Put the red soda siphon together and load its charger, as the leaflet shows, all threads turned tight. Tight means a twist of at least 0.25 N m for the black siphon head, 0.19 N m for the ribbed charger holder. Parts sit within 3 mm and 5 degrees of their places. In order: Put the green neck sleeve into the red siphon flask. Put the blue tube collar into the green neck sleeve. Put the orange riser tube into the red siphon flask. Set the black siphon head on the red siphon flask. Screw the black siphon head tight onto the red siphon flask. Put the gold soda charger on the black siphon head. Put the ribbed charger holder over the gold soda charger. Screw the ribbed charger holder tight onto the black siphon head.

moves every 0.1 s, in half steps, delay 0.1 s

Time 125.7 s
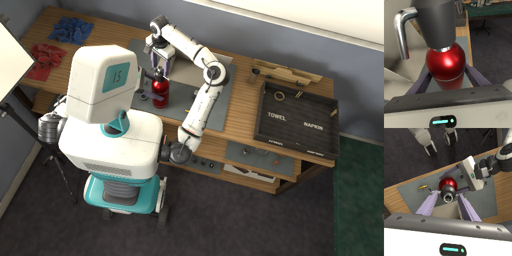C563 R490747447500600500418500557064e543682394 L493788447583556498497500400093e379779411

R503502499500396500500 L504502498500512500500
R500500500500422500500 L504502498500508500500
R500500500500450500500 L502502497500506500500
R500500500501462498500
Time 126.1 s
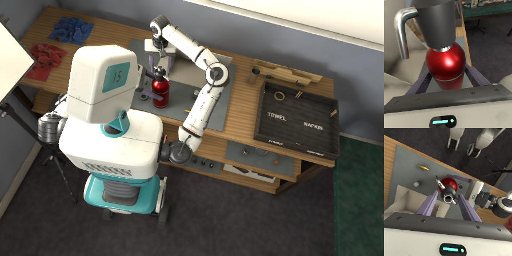C563 R490747448499600500400499493064e545686397 L493788447583556493491500400093e380778412

R500500500501464498500e499502502 L502502497500504500500
R500500500500466500500 L502502497500506500500
R500500500500466500500
R500500500500464500500 L501502498500504500500
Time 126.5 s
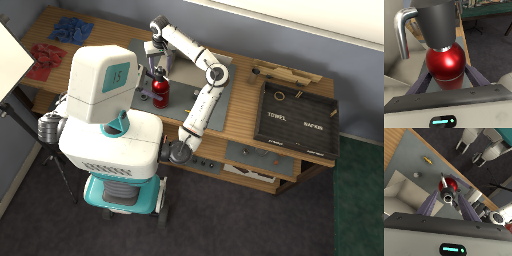C563 R490747447500600500407500463064e546688398 L493788447582556490488500401093e381778413

R500500500498464499500 L501502498500504500500
R502502501498464499500e499502502 L501502498500504500500
R499502502500464500500 L501502498500504500500
R500500500500464500500 L501502498500506500500
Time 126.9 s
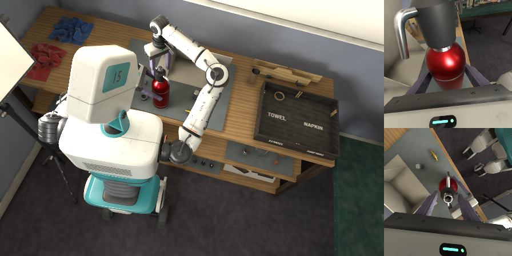C563 R490747448500600500419500442064e546689399 L493788447582556488486500401093e382778413

R500500500500460500500 L501502498500506500500
R500500500500434500500 L501502498500508500500
R500500500500408500500e505516506 L499502497500510500500
R502500501500394500500 L501502498500512500500
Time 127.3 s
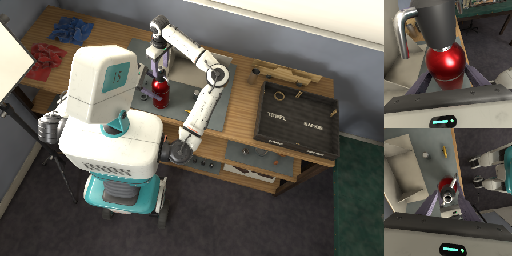C563 R490747447500600500451500413064e546691400 L493788447582556484481500402093e383777414

R502500501500392500500e503516507 L501502498500512500500
R500502500500392500500 L501502498500512500500
R500502500500392500500 L501502498501510503500
R500500500500390500500e504514505 L501502498501510503500
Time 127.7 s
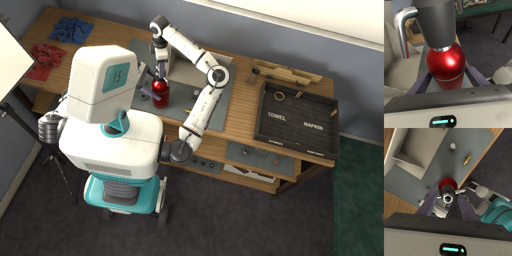C563 R490747447500600500530500405064e547695401 L493788447580556478473500404093e385776416

R500500500500390500500 L499502497500512500500
R500500500500392500500 L499502497500512500500
R499502502500392500500e501514506 L499502497500510500500
R499500502500392500500e501498498 L498502499500510500500
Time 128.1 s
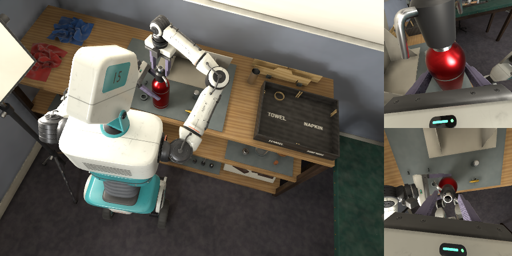C563 R490747447500600500591500458064e547699403 L493788446578556471465500406093e387774417

R500500500500392500500e501492496 L500502500500510500500
R500500500500390500500 L500502500500512500500
R500502500500396500500e502512504 L501502498502512501500
R502512501500422500500 L501502498502508501500
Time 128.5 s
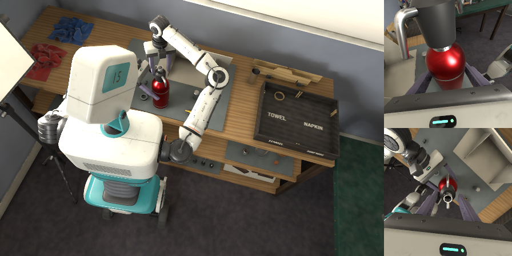C563 R490747447500600500592500539064e547700403 L493788446575556465458500409093e390772419

R502522501500450500500
R500526500500470500500 L501502498501504503500
R498526499500480500500
R500516500
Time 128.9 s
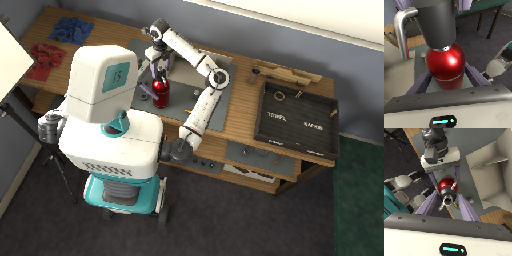C563 R490752448500600500573500569064e548703404 L493788446574556463455500411093e392771420

R500504500500498500500
hold
R500500500500500500460
R500500500500500500460
R500500500500500500460
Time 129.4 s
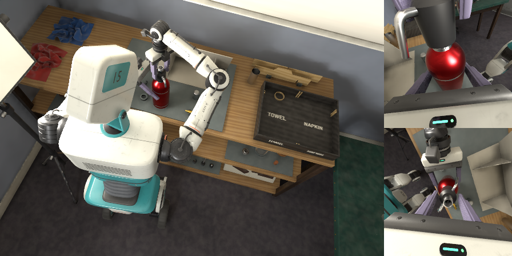C563 R490753448500600500571500571064e549704405 L493788446574556463455500411093e392770420

R500500500500500500460
R500500500500500500490
R500500500500500500490
R500500500500500500490
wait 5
R500500500500546500500e501490496 L500502500500496500500
R500500500500592500500 L500502500500492500500
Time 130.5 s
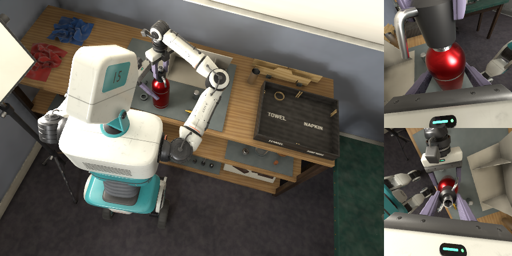C563 R490753448500600500574500567052e549704405 L493788446574556463455500411093e392770420

R500500500500608500500e500482493 L500502500500490500500
R502500501500608500500 L502502501500488500500
R502500501502608501500 L502502504500488500500
R501500503503608499500e500484493 L501502503502490501500
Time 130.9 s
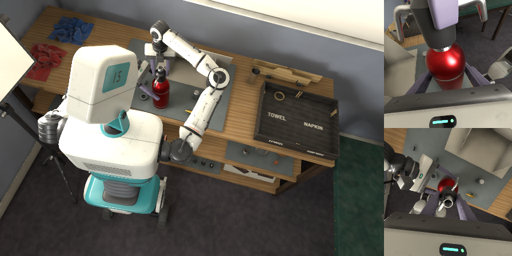C563 R490753447500600500598500482052e549701403 L493788446577556469463500407093e389773418

R499500502500610500500 L499502504500488500500
R499500502500610500500e498482492 L501502503500488500500
R500500500500608500500 L499502502500490500500
R500500500500608500500 L500502500500490500500
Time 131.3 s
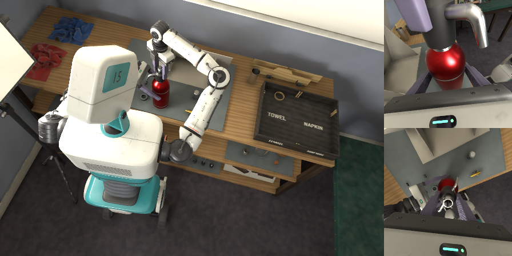C563 R490753448500600500561500421052e548698402 L493788446579556475469500405093e387774417

R500500500500608500500e496478492 L502502501500488500500
R500500500500608500500 L502502501500488500500
R499500502500608500500 L500502500500488500500
R499500502500610500500e493478493 L502502501500488500500
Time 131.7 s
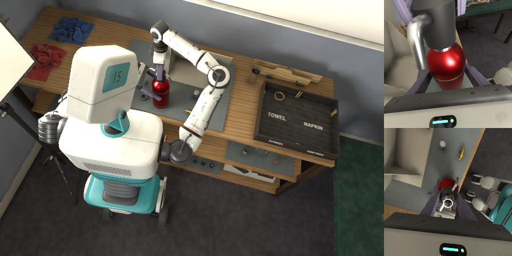C563 R490753447500600500484500401052e548694400 L493788447581556481477500403093e384776415

R500500500500610500500 L502502501500490500500
R500500500500608500500e492478490 L500502500500490500500
R500500500500608500500 L500502500500490500500
R500500500500608500500e490478490 L502502501500488500500
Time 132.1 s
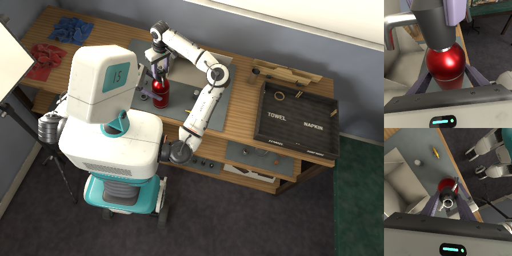C563 R490754447500600500416500446052e547689398 L493788447582556488485500401093e382777413

R501500503500608500500 L502502501500488500500e486500495
R499500502500610500500 L500502500500490500500
R499500502500610500500e488476489 L500502500500490500500
R500500500500608500500 L500502500500490500500
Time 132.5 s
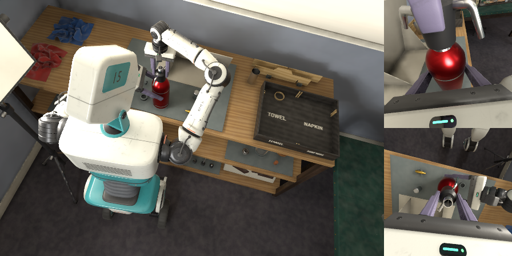C563 R490754447500600500403500526052e545685396 L494788447583556494493500400093e380778412

R500500500500608500500e485476487 L500502500500488500500
R502500501500608500500 L500502500500488500500
R502500501500608500500 L500502500500490500500
R502500501500608500500 L500502500500490500500
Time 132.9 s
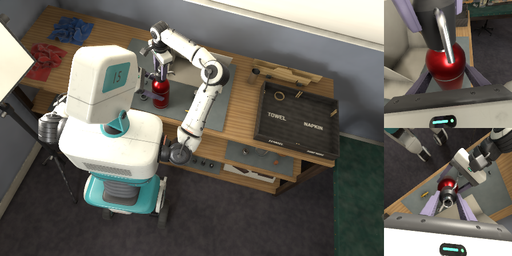C563 R490754447500600500453500588052e542680393 L494788448583556501502500400093e378779411

R502500501500608500500 L499502502500490500500
R502500501500602500513 L499500502500490500500
R499500502500564500500
L497500501500496500500
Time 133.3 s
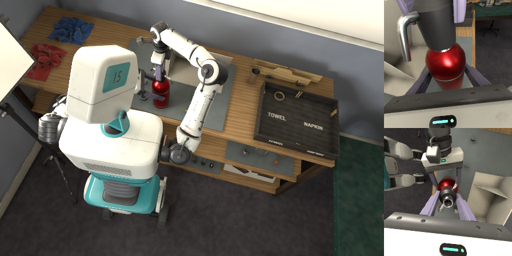C563 R490754447500600500528500596052e539676391 L494788448582556507508500400093e378780410

R500500500500502500500
hold
hold
R500496500500498500500
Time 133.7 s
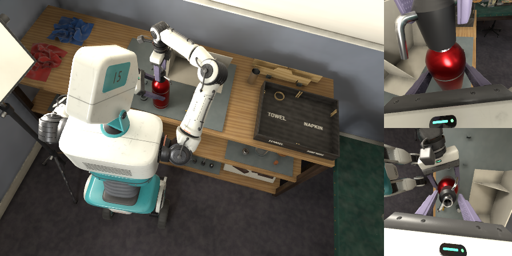C563 R490754448500600500531500595065e538675391 L494788448582556508509500400093e377780409

R500482500500492500500 L500502500
R500470500500486500500 L500502500500502500500
R500478500500490500500
R500492500
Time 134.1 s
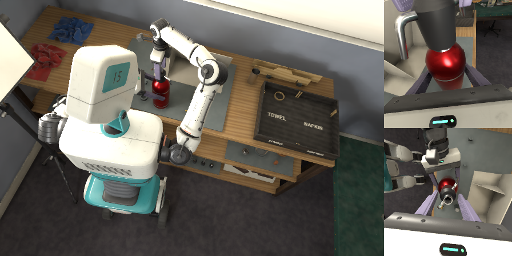C563 R490750447500600500525500597065e539675390 L494788448582556508509500400093e378780409

hold
hold
R499494502500484500500 L498502499500502500500
R499490502500464500500 L498502499500504500500
R500494500500434500500 L498502499500508500500
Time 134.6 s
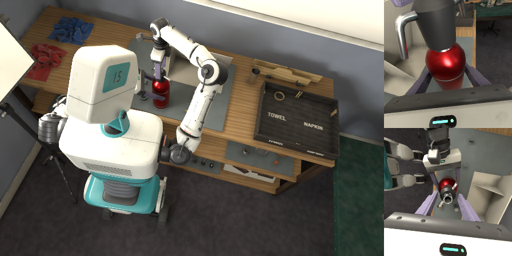C563 R490749448500600500520500598065e539675390 L494788448583556507508500400093e378780409

R500498500500406500500e514520512 L498502499500510500500
R500500500500394500500 L499502502500510500500
R500500500500392500500e514522515 L499502502500510500500
R502502501500390500500 L499502502500512500500
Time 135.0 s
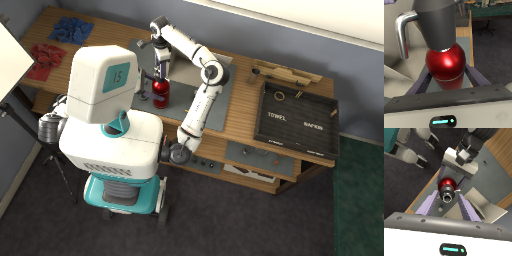C563 R490748447499600500457499590065e542679393 L494788447583556502502500400093e378779411

R500502500500390500500 L501502503500512500500
R500502500500392500500e506522512 L502502501500512500500
R500500500501392498500 L503502499500510500500
R500500500501392498500 L501502498500510500500
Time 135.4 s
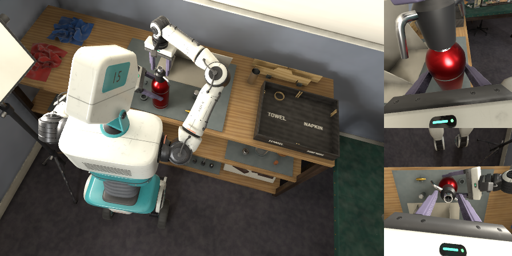C563 R490748447499600500404499529065e545684396 L493788447583556495494500400093e379778412

R502500501498392499500e504520512 L501502498499512502500
R502502501498392499500 L501502498499512502500
R499500502500390500500e505518511 L502502497500512500500
R500500500500390500500 L502502497500512500500
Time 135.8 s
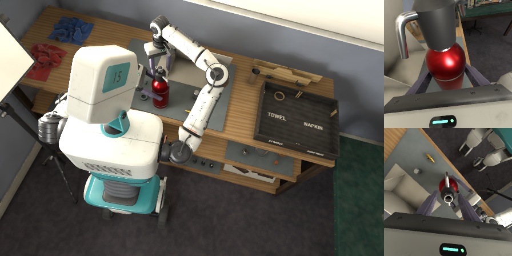C563 R490748448500600499414500450065e546689399 L493788447582556489486500401093e381777414

R500500500500392500500e504518508 L502502497501512503500
R500502500500392500500 L499502497501512503500
R500500500500392500500e503516507 L499502497500512500500
R500500500500392500500 L499502497500512500500
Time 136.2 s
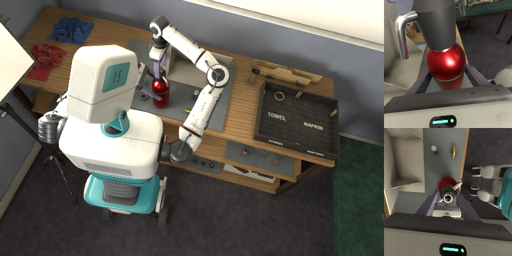C563 R490748448500600500479500402065e547694401 L494788447581556482478500402093e383775415

R500500500500392500500 L498502499500510500500
R502500501500392500500e504514505 L499502502500510500500
R502500501502390501500 L499502502500512500500
R500500500500390500500 L500502500500512500500
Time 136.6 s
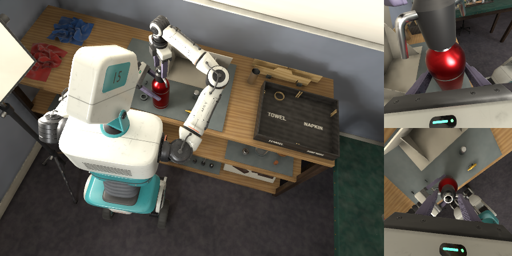C563 R490748448500600500558500418065e547697402 L493788446579556475470500405093e385774417

R499502502500392500500e498512506 L502502501502510501500
R499502502500392500500e499504502 L501502498502510501500
R500500500500392500500e501494496 L501502498500512500500
R500500500500392500500 L501502498500512500500
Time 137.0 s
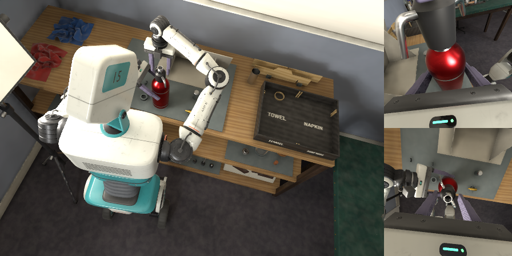C563 R490748448500600500599500488065e547700404 L493788446577556470463500407093e388772418

R500502500500396500500e503508502 L500502500502510501500
R500512500500422500500 L500502500502508501500
R500522500502450501500 L500502500502506501500
R500528500500468500500
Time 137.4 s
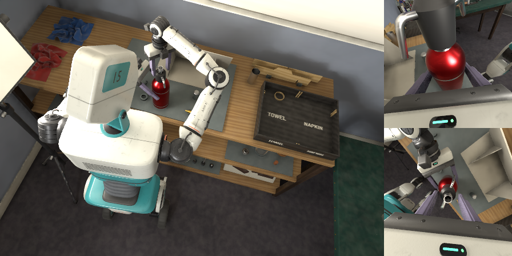C563 R490749448500600500582500557065e548701404 L493788446575556464456500410093e391770420

R502526501500480500500
R500516500500490500500 L500502500500502500500
hold
hold
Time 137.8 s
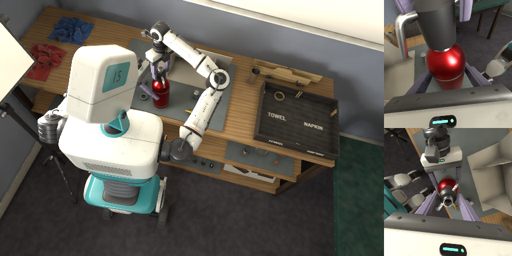C563 R490754447500600500571500571065e549705405 L493788446574556463455500411093e391770420

R499500502500500500460
R500500500500500500460
R500500500500500500460
hold
R500500500500502500460
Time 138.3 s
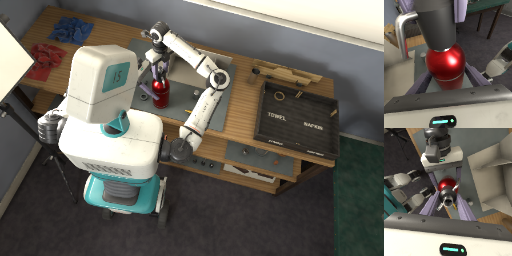C563 R490754447500600500571500571051e549705405 L493788446574556463455500411093e391770420

R500500500500500500490
R499500502500506500490
R499500502500544500490e497490498 L500502500500496500500
R499500502500582500500 L500502500500492500500
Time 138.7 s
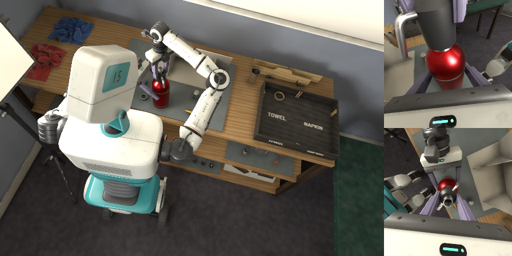C563 R490754447500600500580500560051e549704404 L493788446574556463456500410093e391770420

R500500500500598500500 L500502500500490500500
R500500500500600500500e499484494 L500502500500488500500
R502500501500602500500 L502502501500488500500
R502500501500602500500 L502502501500488500500
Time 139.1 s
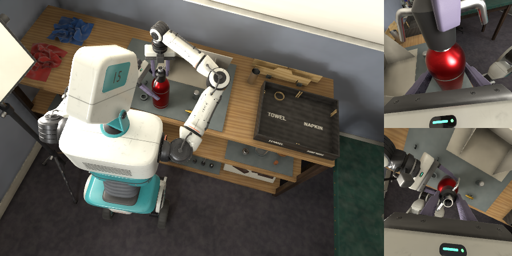C563 R490754447500600500600500498051e549702404 L493788446577556469462500407093e389772419

R502500501500602500500e500484493 L501502503500488500500
R500500500500602500500 L499502502500488500500
R499500502500602500500e498482492 L499502502500486500500
R499500502500602500500 L499502502500488500500
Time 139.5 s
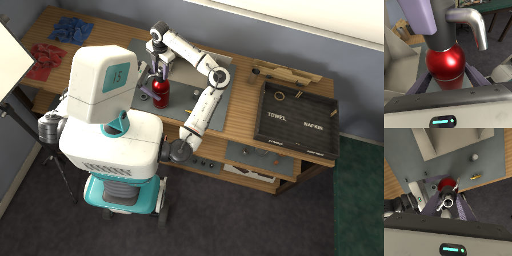C563 R490754447500600500562500422051e548698402 L494788446580556477472500404093e385774417

R500500500500602500500 L499502502500488500500
R500500500501600498500e498480492 L500502500500488500500
R500500500501600498500 L500502500500488500500
R502500501500602500500e494478491 L499502502500488500500
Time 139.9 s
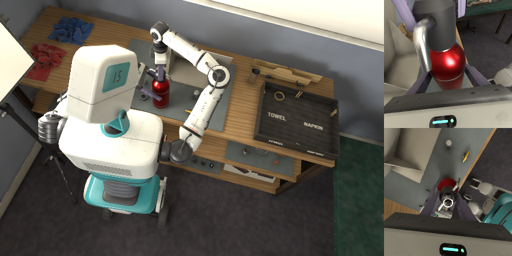C563 R490754447500600500500500400051e548695401 L493788447581556483479500402093e383775415

R502500501500602500500 L501502503500488500500
R502500501500602500500 L501502503500488500500
R499500502500600500500e494480491 L498502503500488500500
R499500502500600500500 L499500502500488500500
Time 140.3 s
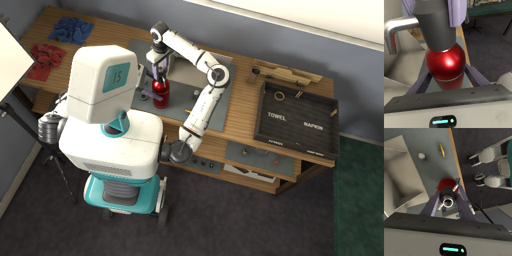C563 R490754448500600500423500436051e547690398 L494788447582556491489500401093e380777413

R500500500500602500500 L499502502500488500500
R500500500500602500500e490478490 L500502500500490500500
R501500498500602500500 L500500500500490500500
R500500500500602500500e488476489 L502500501500488500500
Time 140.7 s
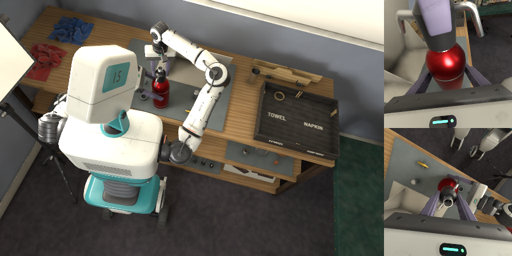C563 R490754448500600500400500498051e546687397 L494788447583556497496500400093e379778412

R500500500500600500500 L501500503500488500500
R499500502500600500500e486476488 L499500504500488500500
R499500502499602502500 L499502502500488500500
R500500500500596500500e485478487 L499502502500490500500e492502497
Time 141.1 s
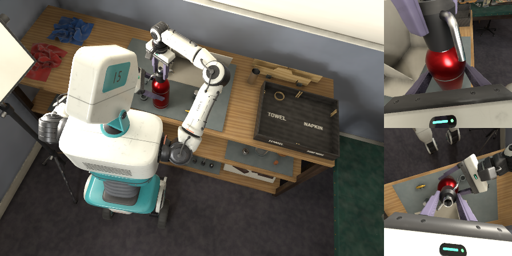C563 R490754448500600500427500569051e543681394 L494788448582556505505500400093e378779410

R500500500500558500500 L500502500500494500500e493500500
R500500500500520500500
hold
hold
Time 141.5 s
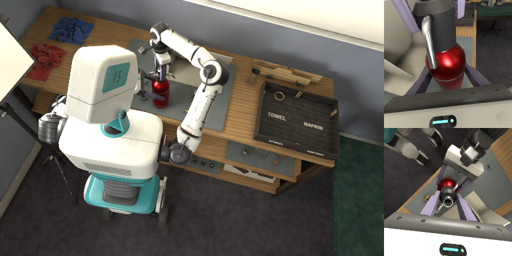C563 R490754448500600500457500590051e541679393 L493788448582556508509500400093e377780410

R500500500500514500500
R502500501500530500500
R500500500500536500500
R500500500500536500500e503504502
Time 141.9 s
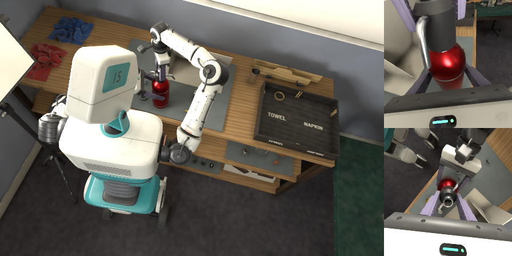C563 R490755448500600500470500596051e541678392 L493788448582556508509500400093e377780410

R500500500500536500500
R502498501500536500500
R500498500500536500500
R500498500500538500500
